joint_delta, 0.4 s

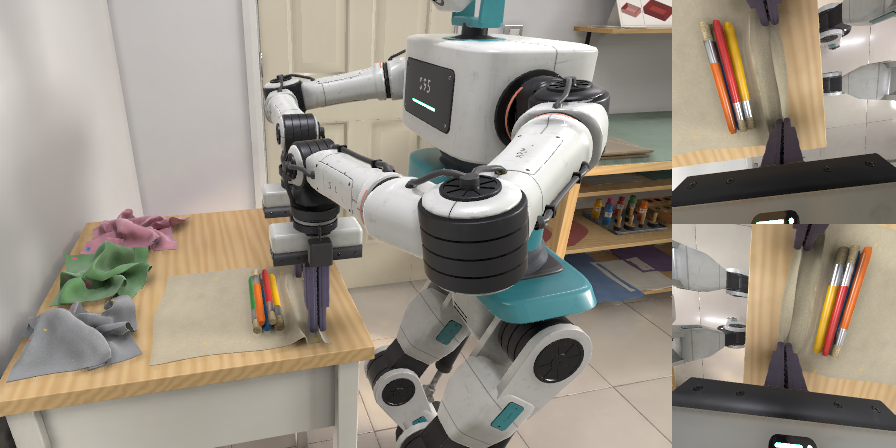R joints 79 16 -90 108 -101 90 0, 362 -9 814, 0 0 -100, 100 1 0, 2. L joints 81 45 -91 122 81 -87 -12, 363 160 814, 0 0 -100, -100 -1 0, 2. Torso joints 305. Base. Camera 471 790 1270, -19 -89 -41, -98 21 0

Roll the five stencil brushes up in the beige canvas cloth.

R499501500493500498493498 L499500499496497502496498 B500500500
